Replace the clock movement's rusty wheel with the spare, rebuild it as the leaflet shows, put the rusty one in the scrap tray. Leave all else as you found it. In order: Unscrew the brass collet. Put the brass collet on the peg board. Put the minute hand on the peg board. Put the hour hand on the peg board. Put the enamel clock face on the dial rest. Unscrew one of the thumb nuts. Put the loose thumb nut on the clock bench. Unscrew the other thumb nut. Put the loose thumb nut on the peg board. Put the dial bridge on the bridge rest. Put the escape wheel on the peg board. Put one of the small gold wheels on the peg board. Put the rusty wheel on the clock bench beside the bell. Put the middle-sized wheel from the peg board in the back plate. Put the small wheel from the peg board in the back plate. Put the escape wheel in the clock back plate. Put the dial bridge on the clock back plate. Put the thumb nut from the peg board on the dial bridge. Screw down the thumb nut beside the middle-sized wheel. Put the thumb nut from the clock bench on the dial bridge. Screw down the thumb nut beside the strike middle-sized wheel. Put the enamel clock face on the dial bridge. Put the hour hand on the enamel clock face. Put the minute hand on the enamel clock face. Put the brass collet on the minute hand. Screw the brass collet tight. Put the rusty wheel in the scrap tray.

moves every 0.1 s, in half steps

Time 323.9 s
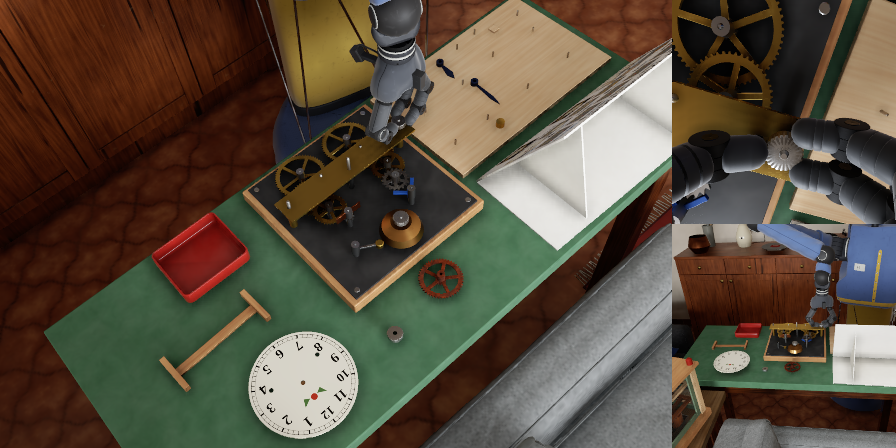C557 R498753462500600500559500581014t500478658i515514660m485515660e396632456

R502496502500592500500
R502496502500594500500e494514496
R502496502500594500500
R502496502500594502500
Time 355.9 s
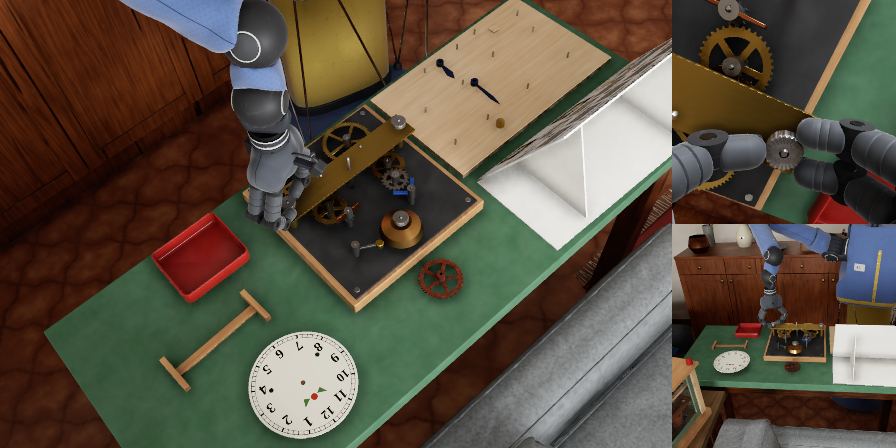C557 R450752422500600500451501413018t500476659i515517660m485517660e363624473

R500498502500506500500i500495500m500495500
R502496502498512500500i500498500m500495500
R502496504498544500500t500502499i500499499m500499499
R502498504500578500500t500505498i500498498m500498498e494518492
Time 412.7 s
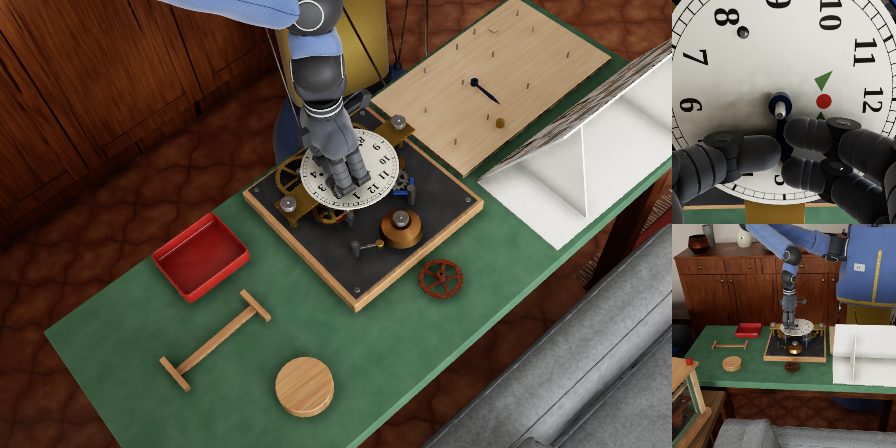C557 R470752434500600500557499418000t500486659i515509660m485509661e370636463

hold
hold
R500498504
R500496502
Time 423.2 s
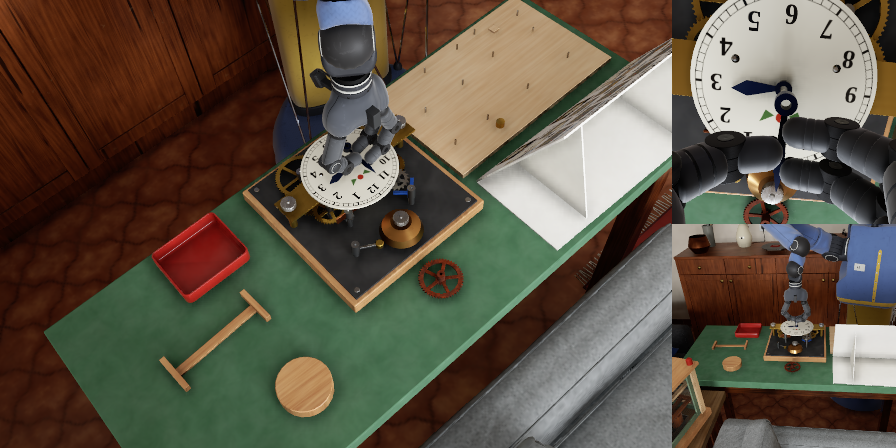C557 R481740434500600500574499567000t500487658i515508660m485508660e382620466

R500524502
R502514504
hold
hold
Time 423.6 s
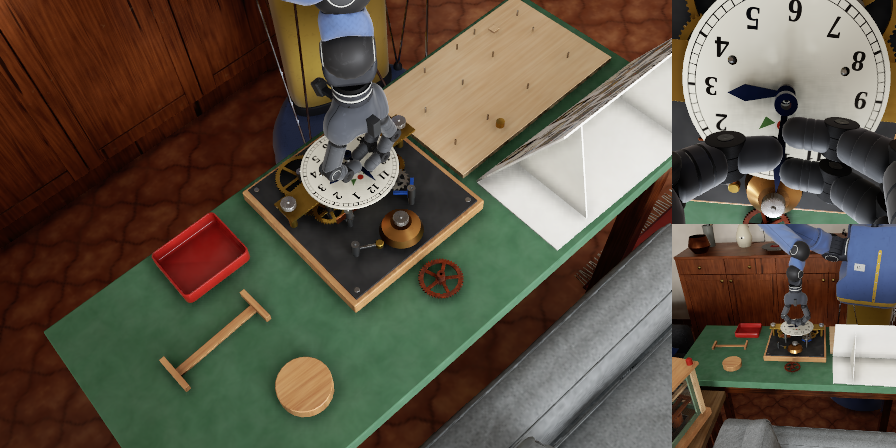C557 R481744434500600500574500567000t500487658i515508660m485508660e383622465

R500496502
hold
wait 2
R502496504
R502498504
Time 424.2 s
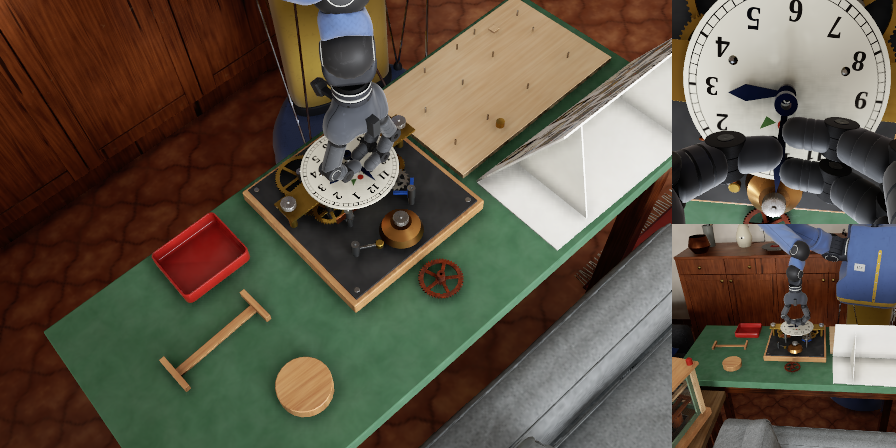C557 R481744434500600500574500567000t500487658i515508660m485508660e383622465

R502500504
R502502502
R502502502
R502502502
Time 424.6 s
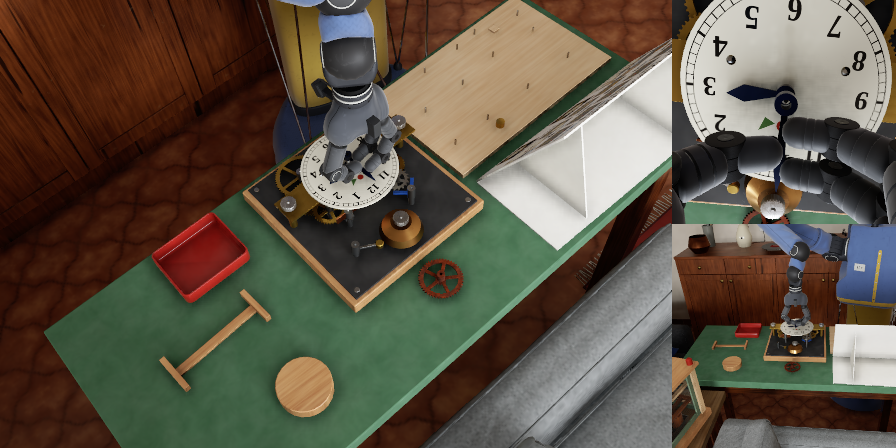C557 R481745434500600500574500567000t500487658i515508660m485508660e383622465

R500502502
R500502502
R502502504
R502504504
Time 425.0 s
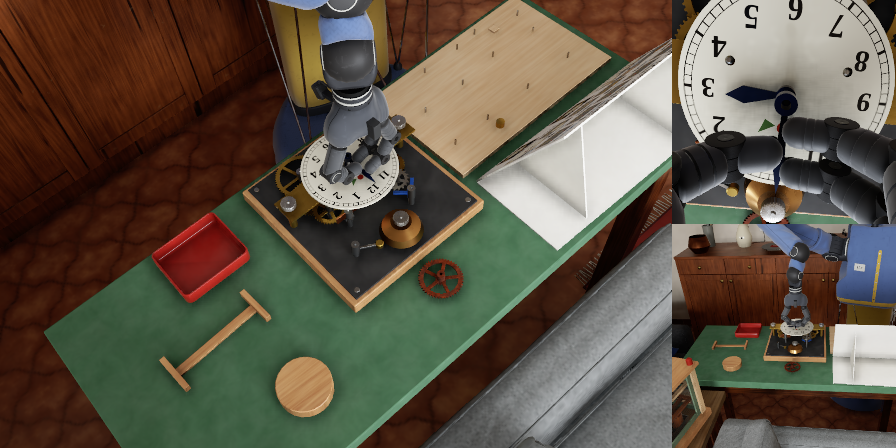C557 R481746434500600500574500567000t500487658i515508660m485508660e383623464

R502504502
R500506502
R500508502
R502506502
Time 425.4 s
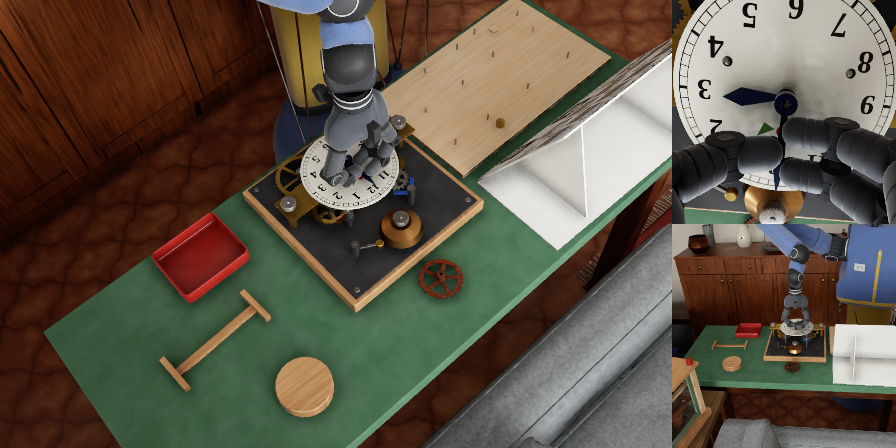C557 R481748434500600500574500567000t500487658i515508660m485508660e383624464

R502504504
R502502504
R502502502
R500500502
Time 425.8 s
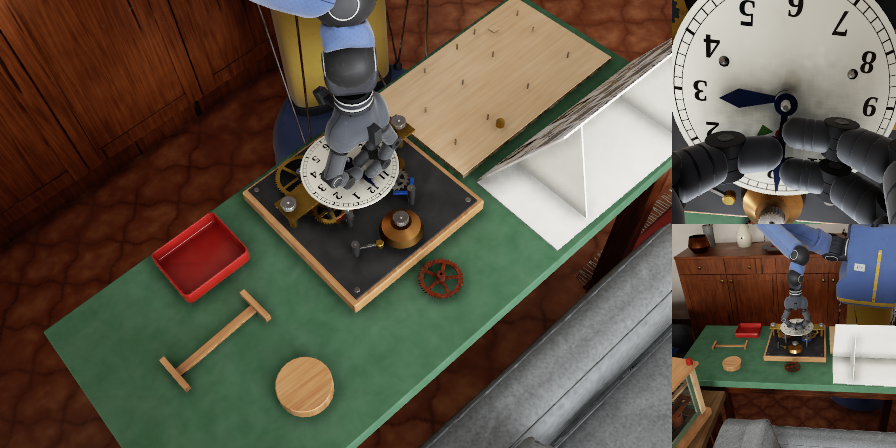C557 R481749434500600500574500567000t500487658i515508660m485508660e383625463

hold
hold
hold
R502498502t500502500i500498499m500498499
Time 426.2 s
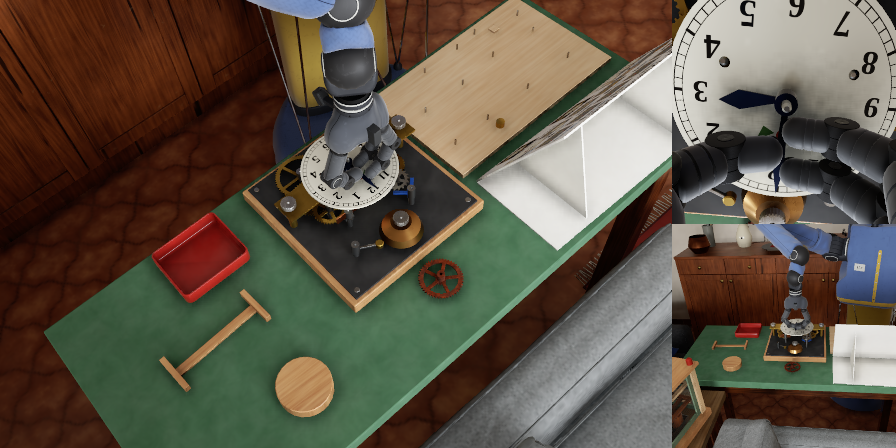C557 R481750434500600500574500567000t500487658i515508660m485508660e383625463

Rt500501500i500499500m500499500
Rt500499500i500501500m500501500
Rt500498500i500502500m500502500
Rt500496500i500504500m500504500
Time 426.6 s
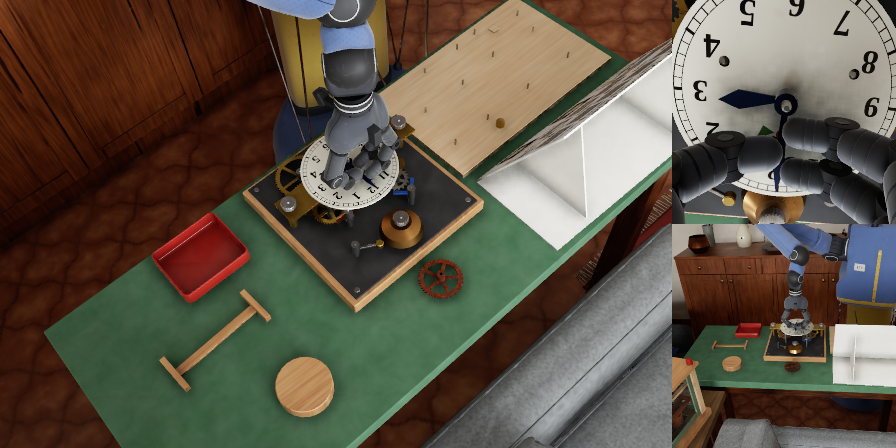C557 R481750434500600500574500567000t500487658i515508660m485508660e383625463

Rt500495500i500505500m500505500
Rt500491500i500512500m500511500
Rt500493500m500510500
hold
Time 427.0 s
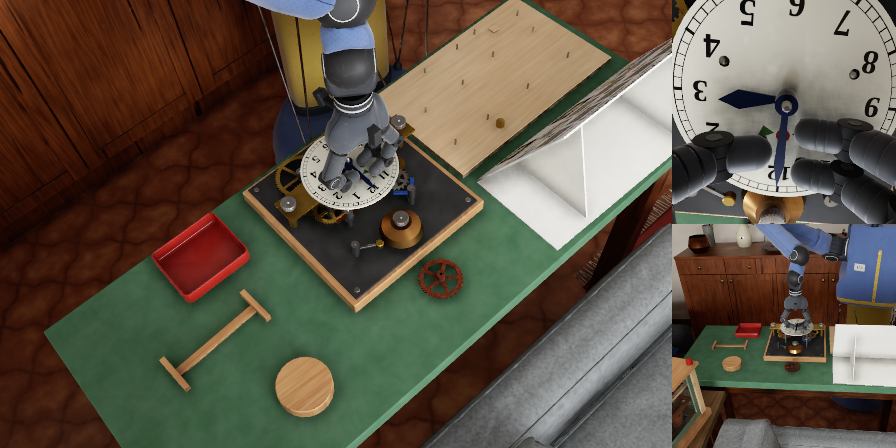C557 R481750434500600500574500567013t500480658i515516660m485516660e383625463

hold
hold
hold
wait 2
R502482504t500499500i500501500m500501500
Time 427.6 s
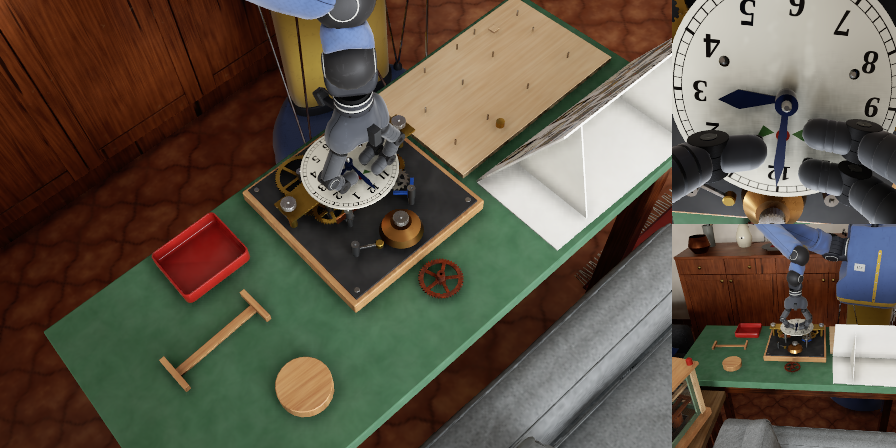C557 R481750434500600500574500567022t500477658i515522660m485521660e383625463

R502468504e496486510
R506462506e500484510
R512468509e506488504
R527484517e520494497
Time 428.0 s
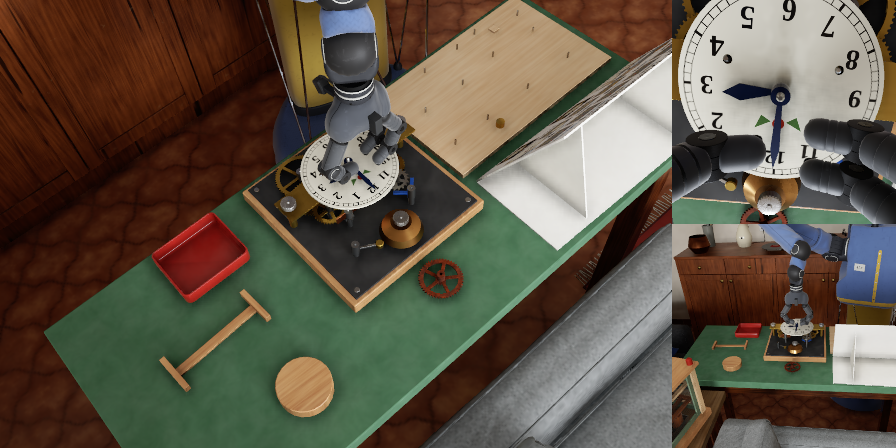C557 R482743435500600500574500567023t500476658i515522660m485522660e383621465

R545502528e537500488
R564514541500502500500e553504482
R578518550e565506479
R582522554e571508479
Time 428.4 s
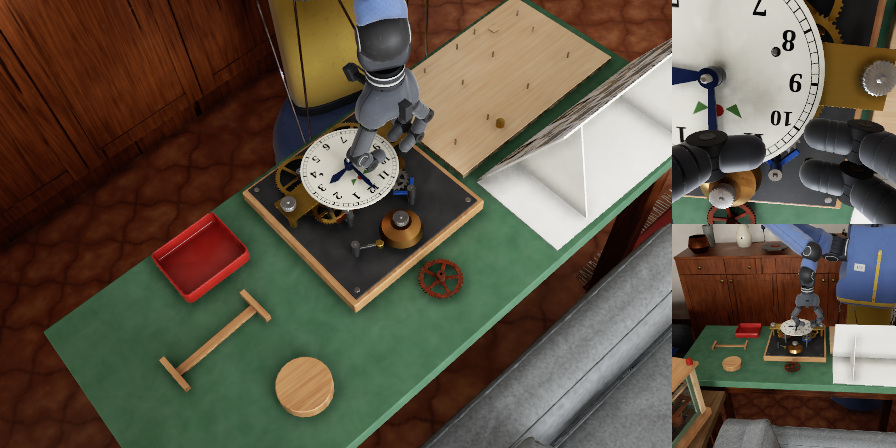C557 R495746442500600500575500567024t500476658i515522660m485522660e395621462

R580520552e573510481
R580520552e573512481
R580522552500502498500e577514483
R582522552e579514485
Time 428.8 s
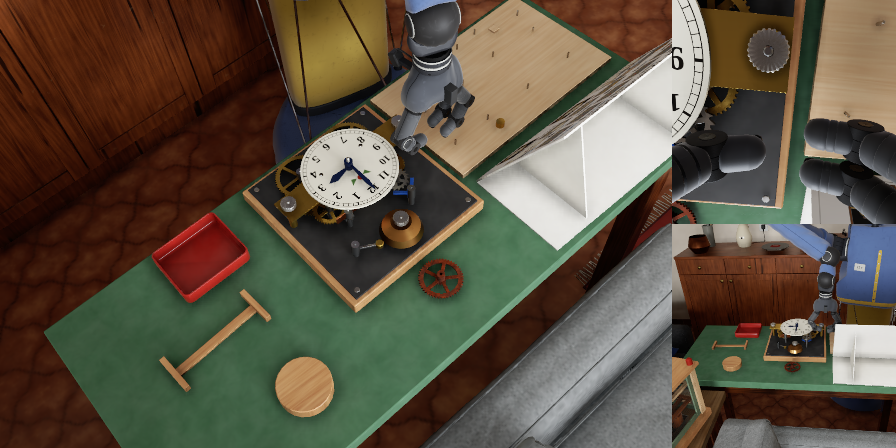C557 R513751453500600500575500566024t500476658i515522660m485522660e413622459

R582522552e579516487
R582520554502502498500e581520490
R580522552e580520494
R576520549
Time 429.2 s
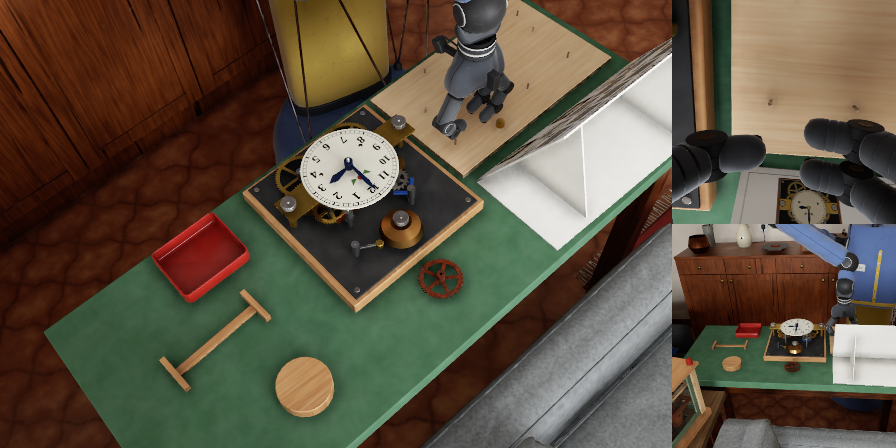C557 R531756465500600501576500565024t500476658i515522660m485522660e433624457

R570518545
R556514537
R541510528
R519502515
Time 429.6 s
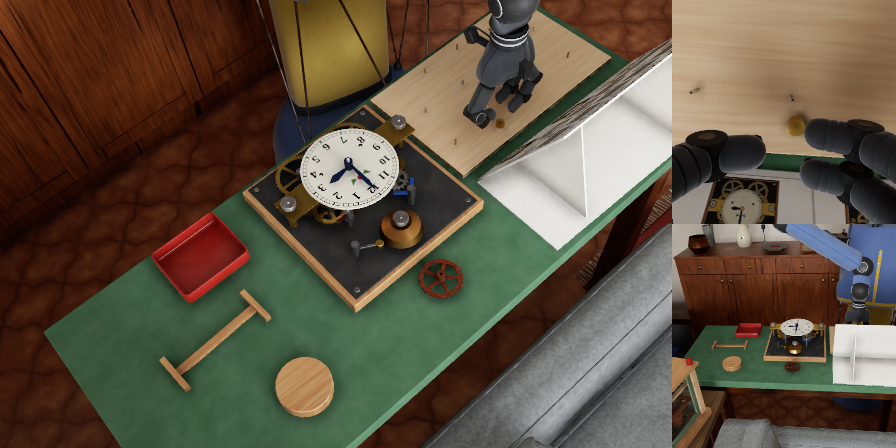C557 R544760472500600501576500565024t500476658i515522660m485522660e446628457

R506498506
hold
hold
R502514504e508506498
